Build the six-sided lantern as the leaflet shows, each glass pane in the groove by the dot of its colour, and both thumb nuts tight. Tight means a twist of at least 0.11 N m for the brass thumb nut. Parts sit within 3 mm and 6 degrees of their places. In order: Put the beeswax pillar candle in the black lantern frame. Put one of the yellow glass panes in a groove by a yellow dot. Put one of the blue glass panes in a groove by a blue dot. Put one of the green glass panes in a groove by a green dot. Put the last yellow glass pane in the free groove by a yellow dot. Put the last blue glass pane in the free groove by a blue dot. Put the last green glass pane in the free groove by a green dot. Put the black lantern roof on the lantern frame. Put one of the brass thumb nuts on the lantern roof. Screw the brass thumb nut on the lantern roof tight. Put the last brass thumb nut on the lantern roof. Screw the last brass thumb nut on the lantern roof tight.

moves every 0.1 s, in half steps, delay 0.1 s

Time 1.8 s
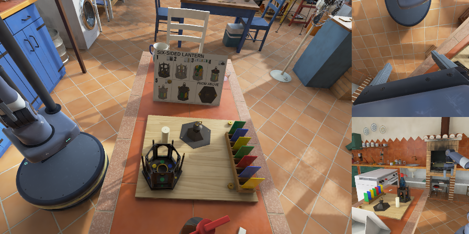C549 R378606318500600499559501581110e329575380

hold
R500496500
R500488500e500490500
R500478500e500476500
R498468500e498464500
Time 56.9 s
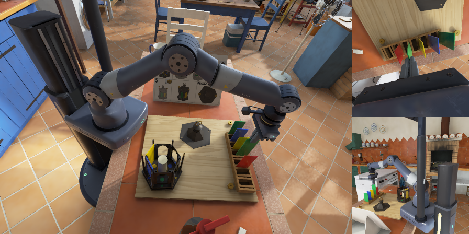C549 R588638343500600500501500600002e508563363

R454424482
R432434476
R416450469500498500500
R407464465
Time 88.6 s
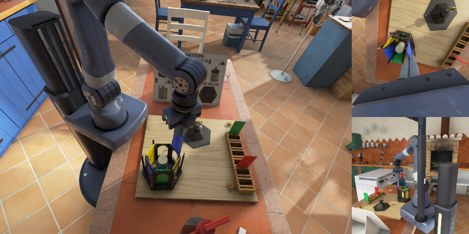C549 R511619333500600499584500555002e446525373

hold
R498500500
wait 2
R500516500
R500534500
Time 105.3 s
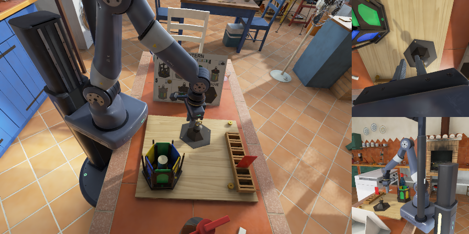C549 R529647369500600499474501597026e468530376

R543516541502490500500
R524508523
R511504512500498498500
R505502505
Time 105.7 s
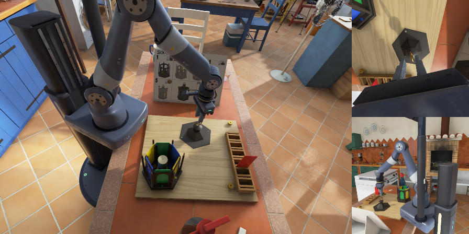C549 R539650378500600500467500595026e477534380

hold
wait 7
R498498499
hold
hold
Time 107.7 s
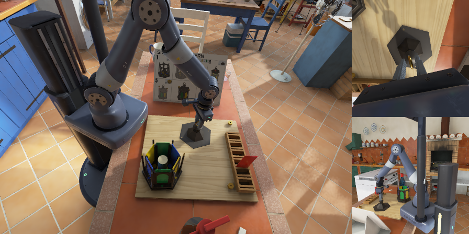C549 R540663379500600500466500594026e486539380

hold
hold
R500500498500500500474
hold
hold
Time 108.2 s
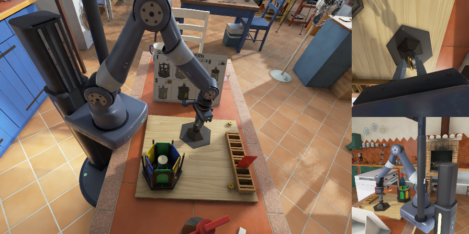C549 R541664379500600500466500594025e487540380

hold
hold
hold
R498490500
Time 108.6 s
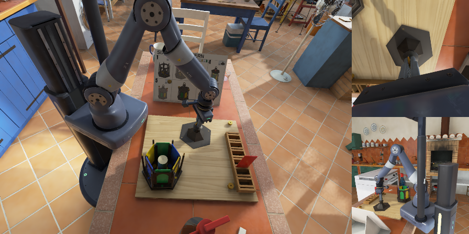C549 R541664379500600500466500594005e487540380

R498474500
R498456499
R498440499
R498438499
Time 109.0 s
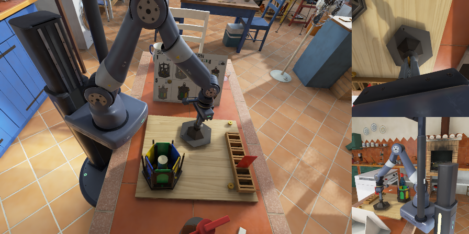C549 R540659379500600500466500594005e484538380

R500448500
R500468500
hold
R498496499
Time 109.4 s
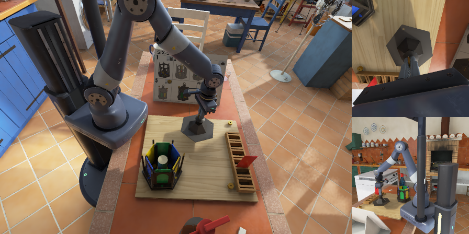C549 R541648379500600500466500594005e477534380

hold
hold
R498476499
R497450495
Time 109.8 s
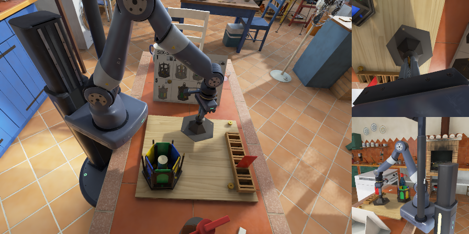C549 R540648379500600500466500594005e477534380

R490426486500502500500
R482412476500504500500
R470414462500506500500
R460420448500508500500
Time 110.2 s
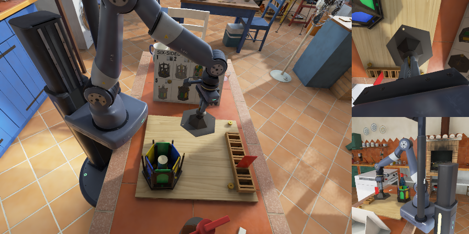C549 R538632376500600500468500595005e467530379

R449438434500510500500
R445456427500510500500
R441470420500512500500
R438478416500512500500
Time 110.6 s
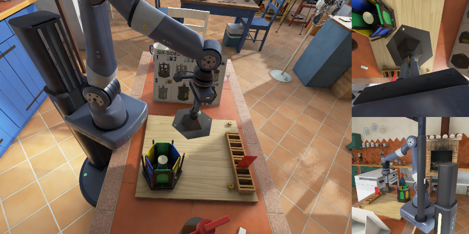C549 R527619361501600501475500597005e453526377

R436482417498512500500
R439484418498512500500
R439484418498514500500
R438484416499514502500
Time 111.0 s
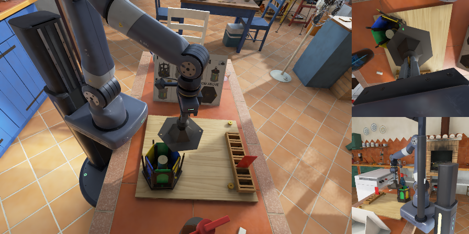C549 R513616344501600500485500599005e443524376

R439486418499512502500
R444490423500510500500
R460504446500508500500
R481520472498504500500
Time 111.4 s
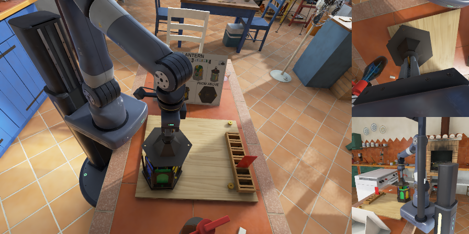C549 R500613328500600501493499600005e439524377

R493520489498502500500
R495512495
hold
R500500498
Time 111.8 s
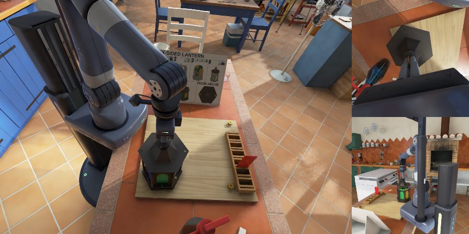C549 R498617325500600500495500600005e440524376

hold
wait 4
R500498502
hold
hold
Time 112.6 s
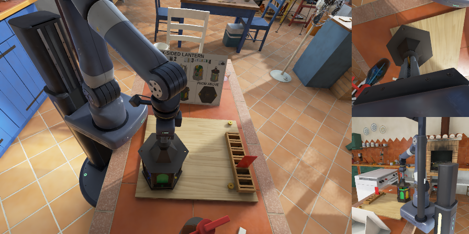C549 R499617325500600500495500600005e440524376

hold
R498508499
R496518499
R496518499
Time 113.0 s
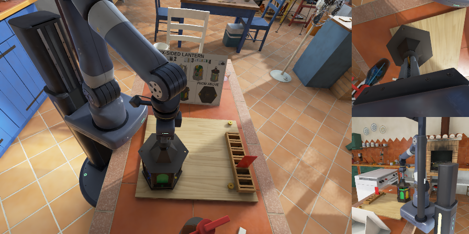C549 R499618325500600500495500600005e440524375

R498512500
R500510500
R500510500
hold
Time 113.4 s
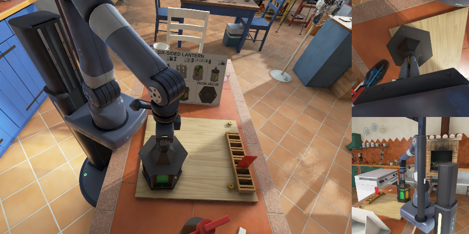C549 R498622325500600500495500600005e441524374

hold
hold
R498504500
R498510500
R498514500
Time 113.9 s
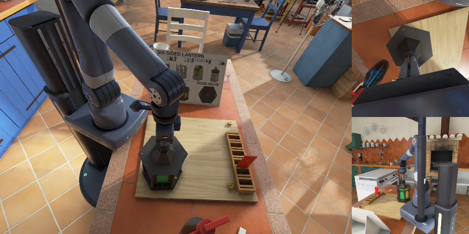C549 R498623325500600500495500600005e442524374

R500512498
R500506498
hold
hold
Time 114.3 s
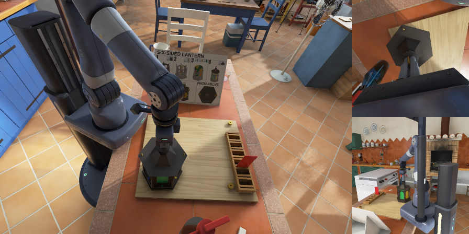C549 R498625325500600499495501600005e443524373

R500502500500500500531
hold
hold
hold
hold
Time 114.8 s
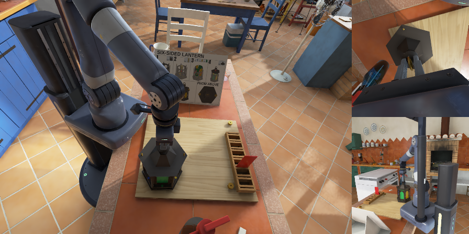C549 R498625325500600499495501600024e443524373

hold
R498488500
R498470500
R501452498
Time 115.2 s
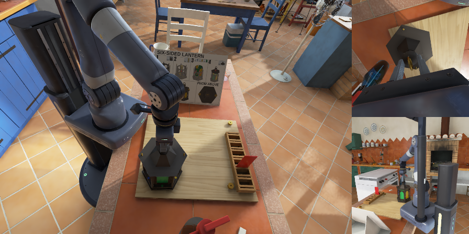C549 R498624326500600500495500600036e443524374

R504438499
R524448496
R559476489
R587508485
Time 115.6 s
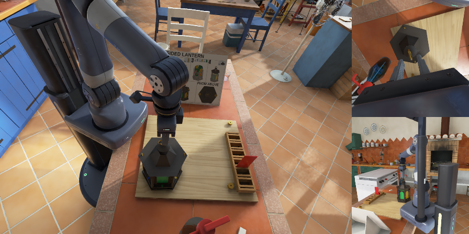C549 R500613325500600499495501600036e440524376

R595530483
R595540483
R597544482
R597544482
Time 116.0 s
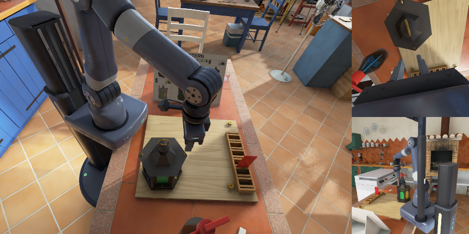C549 R520618321499600500495500600036e456527366

R593542483
R595542485501498498500
R595542483
R595544483
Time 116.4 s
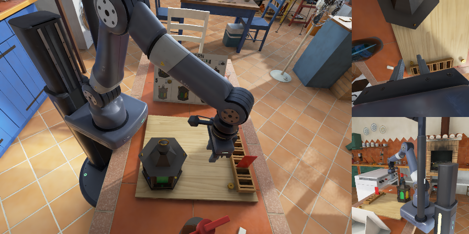C549 R541627317500600500494500600036e474536357

R593548483
R587554485
R583562486
R569572487
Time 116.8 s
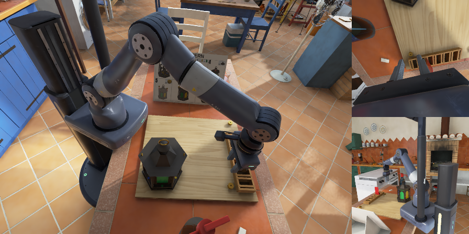C549 R561637314500600500494500600036e492549351

R551586491
R530594495
R512598497
R500588498
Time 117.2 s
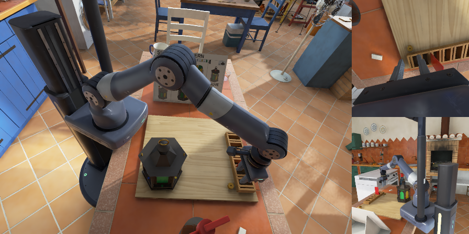C549 R573655311500600500494500600036e503564346

R496562499
R496536499
R498516499
R498508500
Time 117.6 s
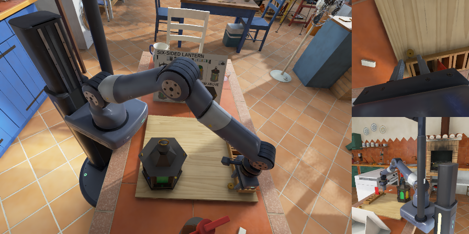C549 R573670311500600500494500600036e507571345

hold
hold
hold
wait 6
R496510499
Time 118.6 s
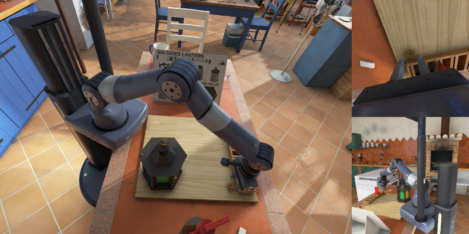C549 R573671311500600500494500600036e507571345

R496522499
R496532501
R496534501498500500500
R494536501
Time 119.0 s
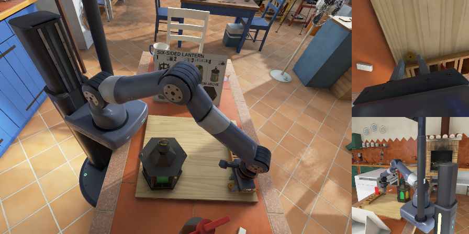C549 R573676311500600500494500600036e508573344

R496530501
R496514501
hold
hold
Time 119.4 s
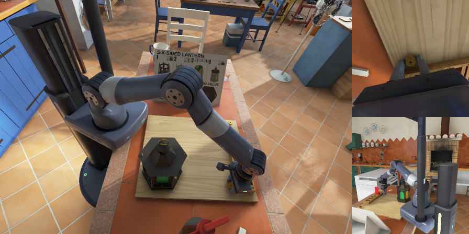C549 R572682311500600499494501600036e510576344

hold
R500498498500500500464
hold
hold
hold
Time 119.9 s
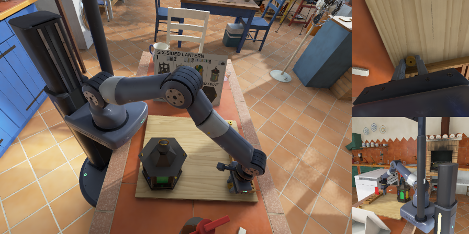C549 R572682311500600499494501600025e510576343

R498496500
R498486500
R498470500
R498454500
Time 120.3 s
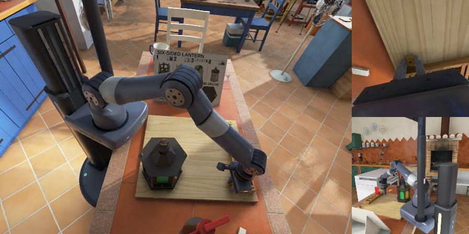C549 R572681311500600499494501600023e509576344

R498444500
R498450500
R500462500
R500478500
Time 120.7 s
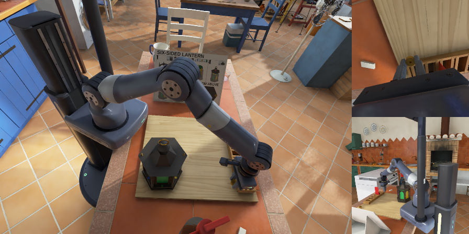C549 R572670311500600499494501600023e507570345

hold
hold
hold
R488476503500494500500
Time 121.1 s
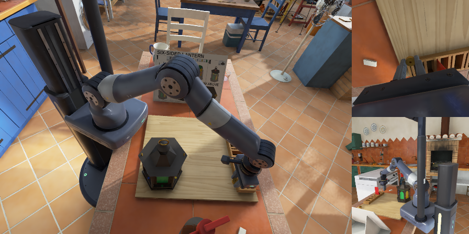C549 R573668311500600499494501600023e506569345

R479454505500488500500
R463448509500478500500
R450458512500468500500
R444464514500462500500
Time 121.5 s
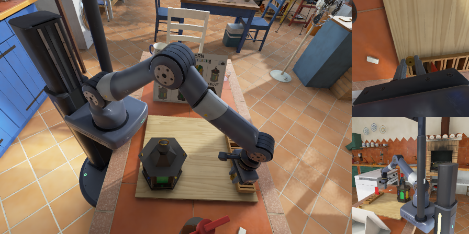C549 R567660313500600499481501598023e502562347

R444466514500462500500
R444466514500464500500
R444464514500464500500
R442464514500464502500
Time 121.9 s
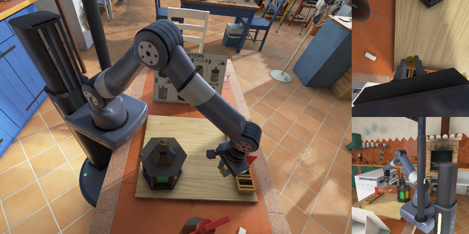C549 R555653316501600499455501589023e493551350

R442466514500464502500
R444466514502464500500
R444466514502464500500
R442466514500462500500
